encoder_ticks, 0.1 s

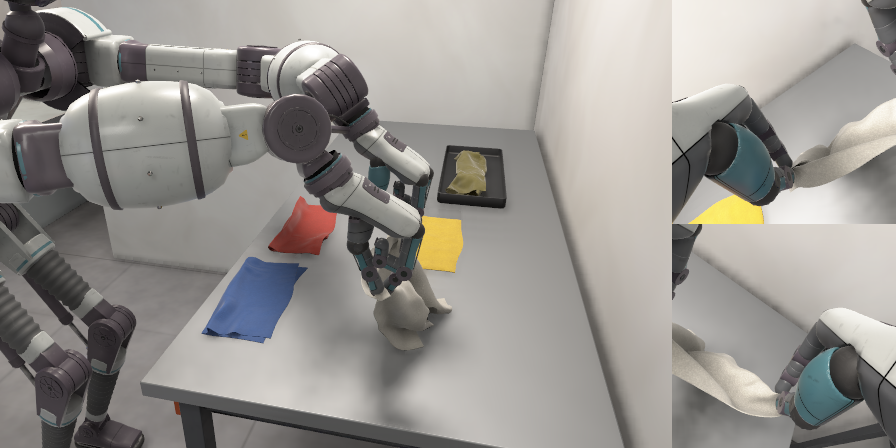R joints 123 48 -91 77 75 -59 29, 943 -332 1021, 0 1 -100, 100 7 0, 0, tips 18 50 151, 25 66 153, 9 56 79. L joints 117 7 -81 65 53 -76 58, 937 -146 1019, 1 0 -100, -100 3 -1, 0, tips 22 -51 151, 25 -68 153, 9 -55 79. Torso joints 404. Base. Camera 1038 -982 1435, -22 87 -44, 97 24 0
3449,2594,1015,2920,2901,1378,2383,0,18,50,151,25,66,153,9,56,79,3383,2123,1129,2788,2648,1180,2709,0,22,-51,151,25,-68,153,9,-55,79,404,0,0,2048

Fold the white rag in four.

3457,2599,1020,2933,2902,1363,2387,0,23,69,144,28,48,145,9,56,79,3390,2129,1136,2801,2655,1162,2712,0,24,-66,145,28,-51,146,9,-55,79,404,0,0,2048
